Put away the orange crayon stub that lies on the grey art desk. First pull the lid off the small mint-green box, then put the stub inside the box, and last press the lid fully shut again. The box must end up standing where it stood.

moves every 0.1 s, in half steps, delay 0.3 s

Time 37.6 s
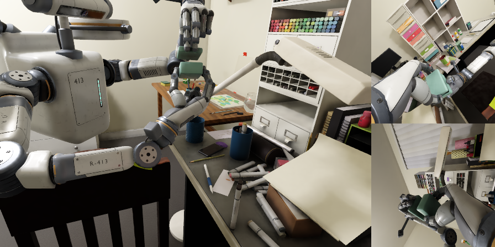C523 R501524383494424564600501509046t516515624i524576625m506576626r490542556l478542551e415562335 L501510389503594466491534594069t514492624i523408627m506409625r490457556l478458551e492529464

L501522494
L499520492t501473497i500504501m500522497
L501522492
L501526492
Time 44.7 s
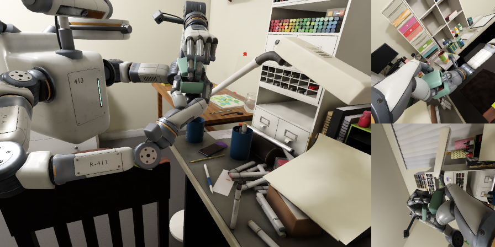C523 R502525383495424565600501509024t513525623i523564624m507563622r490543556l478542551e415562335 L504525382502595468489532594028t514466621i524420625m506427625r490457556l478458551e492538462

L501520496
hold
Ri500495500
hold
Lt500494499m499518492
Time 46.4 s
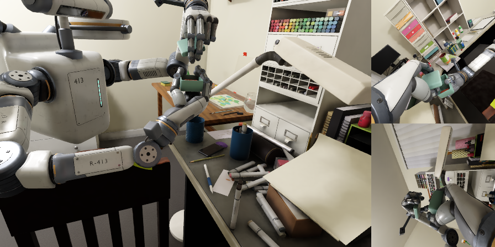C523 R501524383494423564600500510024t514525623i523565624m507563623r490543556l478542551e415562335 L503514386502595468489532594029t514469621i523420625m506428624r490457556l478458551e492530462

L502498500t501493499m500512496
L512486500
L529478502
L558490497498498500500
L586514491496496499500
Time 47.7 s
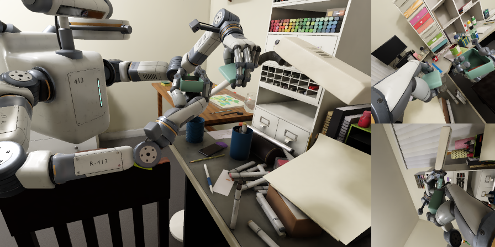C523 R501524383494424564600501509024t514525623i523565625m507563623r490543556l478542551e415562335 L533531385505594466479535591030t514468621i524420626m507428624r490457556l478458551e492536462

R483512508 L524624497521488505500
R483512508 L518622496525490505500
R483510508 L510622497525492505500
R485510506 L504622499525492505500
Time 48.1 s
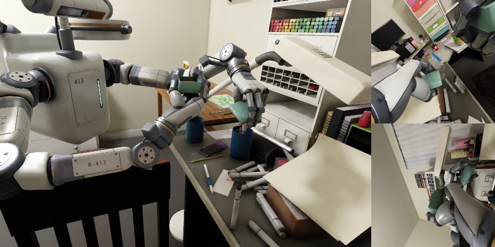C523 R500525384494424564600501509024t514525623i523565625m507563623r490543556l478542551e413563334 L542557385505596473469527591029t514467621i524420626m506428624r490457556l478458551e492547462

R491506505 L498624500523494503500t500492499
L490620499516496502500
Rt500526492 L482618502508496501500
L478610505
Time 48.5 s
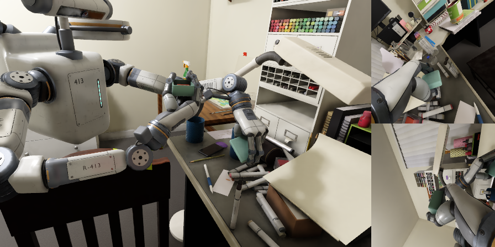C523 R496527385495424564600501509024t514525623i523565625m507563623r490543556l478542551e411565334 L545585386501600492462507592029t514467621i524420626m506428624r490457556l478458551e489554457

L482584504500500500500
L488554504e493520505
L494530501
L498518500
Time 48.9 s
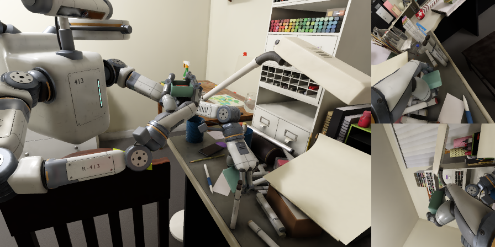C523 R496528386494424564600501509024t514525623i523565625m507563623r490543556l478542551e410565334 L541611387500600500460500592030t514468621i524420626m506428624r490457556l478458551e486565456

L498510500
L500502500
hold
hold
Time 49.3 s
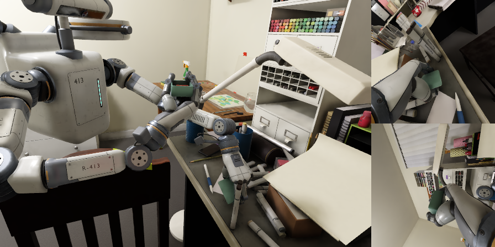C523 R496528386494424564600501509024t513525623i523565625m507563623r490543556l478542551e410565334 L540619387500600500460500592030t514468622i524420626m506428624r490457556l478458551e484568456

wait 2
Lt500495500i499505500m500509497
Lt500499500i500501500m500501500
Rt500526492m499487494 Lt500502500i500498500m500498500
Lt500503500i500497500m500497500
Lt500515502i500491500m500491500r500501502l500501501
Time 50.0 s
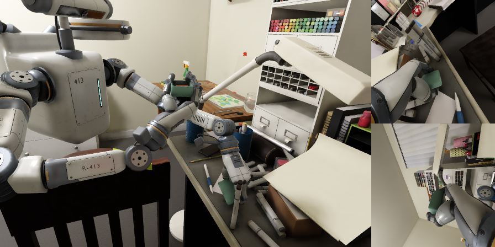C523 R496528386494424564600501509024t513525623i523565625m507563623r490543556l478542551e410565334 L540620387500600500460500592030t514468622i524420626m506428624r490457556l478458551e484568456

Lt501533502i500478499m500476500r500500504l501502505
Lt502544498i500476497m500467499r500501504l501501504
Lt501529498i500487497m500478499r501503504l501502504
Lt501512498i500498499m500491499r500502504l500501504
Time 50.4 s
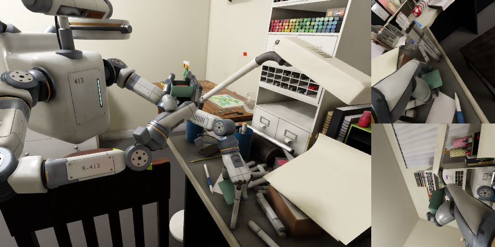C523 R496528386494424564600501509024t513525623i523565625m507563622r490543556l478542551e410565334 L540620387500600500460500592042t514475623i524414626m506422625r490457556l478459551e484568456

Lm500500501r500501505l500501504
Lt500498501m500501501l500499503
Ll501500502
Lr500500501
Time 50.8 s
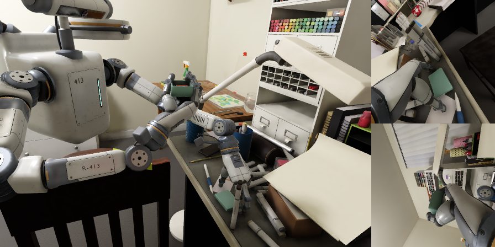C523 R496528386494424564600501509024t513525623i523565625m507563622r490543556l478542551e410565334 L540620387500600500460500592096t515514622i524393624m506393624r490460562l478461556e484568456

hold
hold
hold
hold
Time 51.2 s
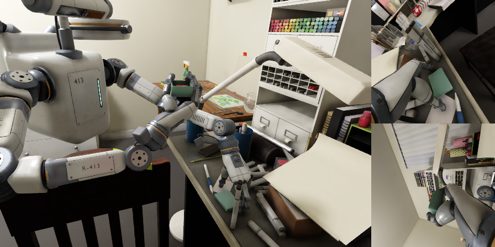C523 R496528386494424564600501509024t513525623i523565625m507563622r490543556l478542551e410565334 L540620387500600500460500592096t515512623i524394624m506394625r490460566l479461560e484568456

L500500502
L498500502
L498500502
L498500502
L499500504
hold
L498500502
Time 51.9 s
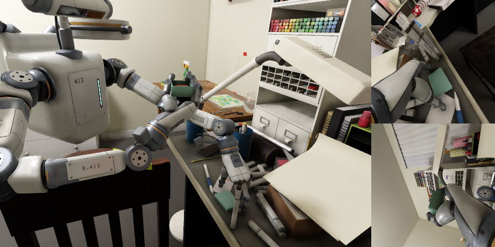C523 R496528386494424564600501509024t513525623i523565625m507563622r490543556l478542551e410565334 L539620387500600500460500592096t515512623i524394624m506394625r490460566l479461560e484568457

L498500502
L499500504
L499500504
L499500504
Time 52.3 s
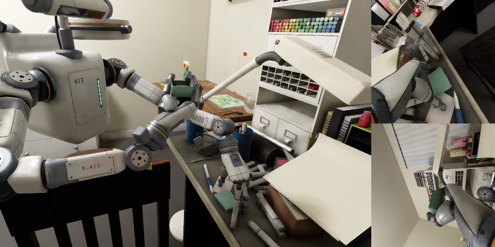C523 R496528386494424564600501509024t513525623i523565625m507563622r490543556l478542551e410565334 L539620388500600500460500592096t515512623i524394624m506394625r490460566l479461560e484569458

hold
L500500502
hold
hold
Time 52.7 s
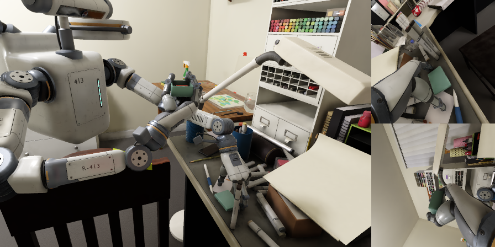C523 R496528386494424564600501509024t513525623i523565625m507563622r490543556l478542551e410565334 L539620389500600500460500592096t515512623i524394624m506394625r490460566l479461560e485569459

hold
L500480500
L500458500
L498436502497502494500
L497420504493504489500
L493400507490506483500
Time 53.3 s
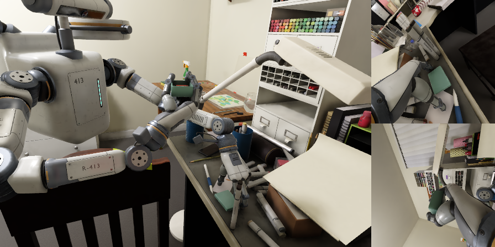C523 R496528386494424564600501509024t513525623i523565625m507563622r490543556l478542551e410565334 L539618389500600500460500592096t515512623i524394624m506394625r490460566l479461560e485569460

L487386510487508477500
L481378510487510475500
L477378511487512475500e515470540
L475378511491514479500
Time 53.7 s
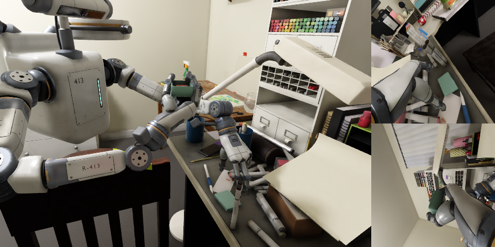C523 R496528386494424564600501509024t513525623i523565625m507563622r490543556l478542551e410565334 L538601390508600495463507593096t515512623i524394624m506394625r490460566l479461560e487567467

L473378512496514482500
L471380508500512486500
Rt499526492i500494499 L467382506505512491500
L462382503508514499500
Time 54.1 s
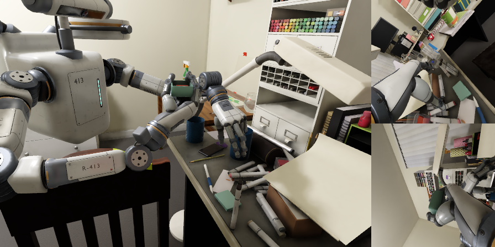C523 R496528386494424564600501509024t513525623i523565625m507563622r490543556l478542551e410565334 L534574392526596485474522594096t515512623i524394624m506394625r490460566l479461560e490561476

L458384499512514502500
L451388494517512508500
L442392487518510512500
L428408477518510514500e475402445
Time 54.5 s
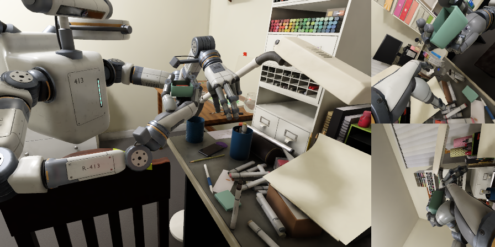C523 R496528386494424564600501509024t513525623i524565625m507563622r490543556l478542551e410565334 L528550393531594484483522596096t515512623i524394624m506394625r490460566l479461560e493548473

L419428468518508514500e466402454
L421458464513504510500e469428466
L429486463507502507500e480466470
L454504474502502504500e491492481
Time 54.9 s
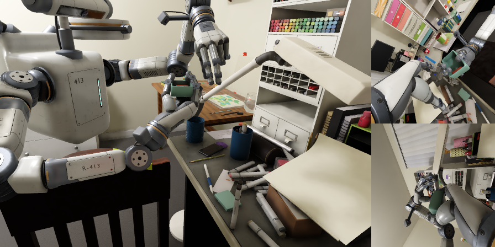C523 R496528386494423564600501509024t513525623i524565625m507563622r490543556l478542551e410565334 L513524391522597495491507599096t515512623i524394624m506394625r490460566l479461560e491526461

L476506485
Rt501526492
hold
hold
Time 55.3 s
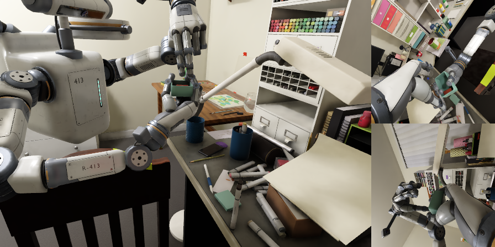C523 R496528386494423564600500509024t513525623i524565625m507563622r490543556l478542551e410565334 L499519384516599501493500600096t515512623i524394624m506394625r490460566l479461560e486516455

L500510500t500495501i500510502m500505500
L498522502502500498500e508510513
L499530504m500505500e511508521
L501530504t500494500i500505500m500505500e511514521
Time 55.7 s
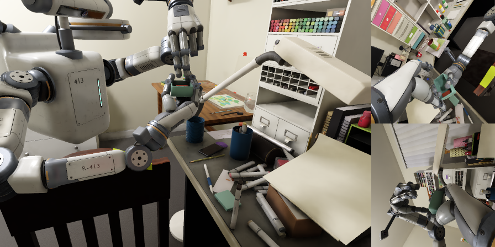C523 R496528386494424564600501509024t513525623i524565625m507563622r490543556l478542551e410565334 L497519383516599501493500600096t515512623i524394624m506394625r490460566l479461560e486517455

L500530502t500494500m500505500
L500526500t500494500i500504500m500505500
L500516500t500494500i500504500m500505500
L500510500t500494500i500504500m500505500
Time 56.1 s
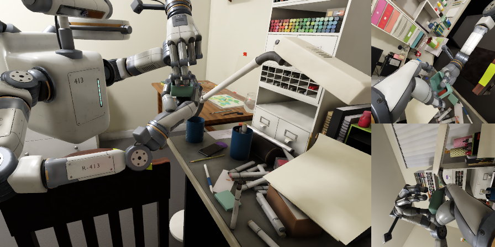C523 R496528386494424564600501509024t513525623i524565625m507563622r490543556l478542551e410565334 L497525383517598502493500600089t515506624i524404626m506400625r490460566l479461560e488519458

Lt500494500i500504500m500505500
L500502500t500494500i500504500m500505500
Lt500495500i500504500m500505500
Lt500499500i500499500m500505500
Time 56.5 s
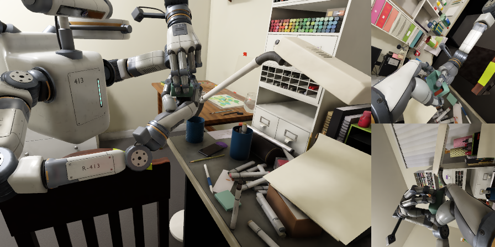C523 R496528386494424564600501509024t513525623i524565625m507563622r490543556l478542551e410565334 L497529383517599502493499600075t515498624i524410626m506406625r490460566l479461560e489522459

Lm500505500
Rt502526492i499494499m498487494 Lt500494500i500503500m500502500
Lt501482499i499509500m500507499r500500498l500499498
Lt502471497i499514500m500512498r500500497l501500497
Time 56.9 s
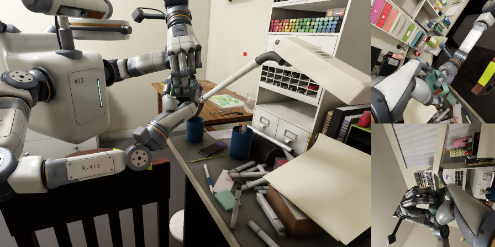C523 R496528386494424564600501509024t513525623i524565625m507563622r490543556l478542551e410565334 L497530383517599502493499600068t515495624i524411626m506412625r490460566l479461560e489522459

Lt502469496i499515500m500514498
Lt501468495i499516499m500515497r500500497l501500497
R500500500 Lr500500497
Ll500500498
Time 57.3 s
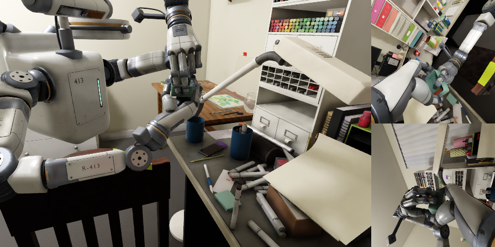C523 R496528386494423564600501509025t513525623i524565625m506563622r490543556l478542551e410565334 L497530383517599502493499600065t515492624i523413626m506413625r490460564l479461557e489522459

Rt501520494i499495499m499490495 Lm500515498r500500497l500500498
Rt500507499i500498500m500496499
Rt500499500i500501500m500501500 Lr500499497l500499498
Rt500497500i500503500m500503500
Rt500496500i500505500m500504500
Rt501484500i500520500m499520501r500498505l501498502 Lt502469495r500499499l500499499
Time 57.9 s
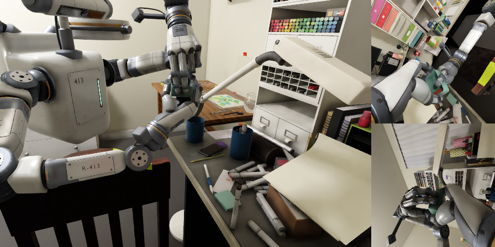C523 R496528386494424564600501509026t513524623i524566625m507563622r490543556l478542551e410565334 L497530383517599502493499600064t515492624i524413626m506413625r490460559l479461554e489522459

Rt502470500i500534499m499535501l500499503
Rt501479500m498535499r500498508l501498506
Rt501490500i500511499m500515500r500499507 Lr499499499l500499499
Ri500498500m500500501r500499508l500500503
